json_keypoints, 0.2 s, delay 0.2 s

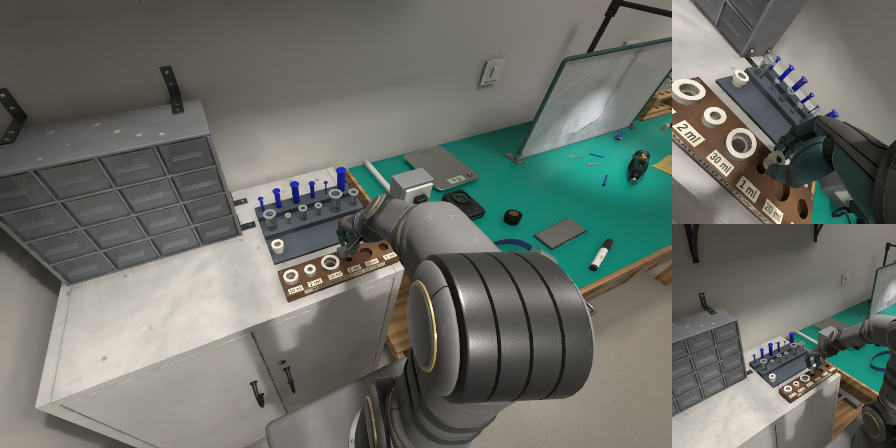R 412 -85 59, 0 0 -100, 100 0 0, 15, tips 13 27 104, 20 55 105, 6 55 105. Base. Head -24 46. Camera 13 126 603, 63 -28 -72, -41 -91 0
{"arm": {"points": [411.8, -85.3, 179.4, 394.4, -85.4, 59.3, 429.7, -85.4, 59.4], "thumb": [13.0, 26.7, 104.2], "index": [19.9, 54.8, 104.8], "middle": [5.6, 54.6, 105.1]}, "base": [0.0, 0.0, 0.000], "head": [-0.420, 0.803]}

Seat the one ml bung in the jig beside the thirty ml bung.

{"arm": {"points": [409.5, -83.8, 172.6, 399.3, -86.3, 52.6, 420.1, -86.3, 52.6], "thumb": [13.9, 32.3, 102.4], "index": [19.5, 52.0, 104.1], "middle": [5.5, 51.9, 104.1]}}
